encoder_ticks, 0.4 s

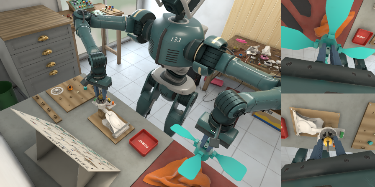R joints 99 36 -107 108 -86 77 -129, 425 -126 970, 0 1 -100, 34 -94 -1, 31. L joints 116 81 -105 107 -82 100 -152, 386 415 1076, 0 -1 -100, 2 -100 1, 13. Torso joints 431. Base. Camera 821 459 1615, -58 -47 -67, -68 73 7
3179,2461,836,3282,1069,2923,576,31,3373,2965,855,3270,1114,3180,317,13,431,0,0,2048

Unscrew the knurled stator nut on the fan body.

3193,2459,822,3283,1079,2912,1164,31,3374,2965,856,3269,1115,3183,317,0,430,0,0,2048
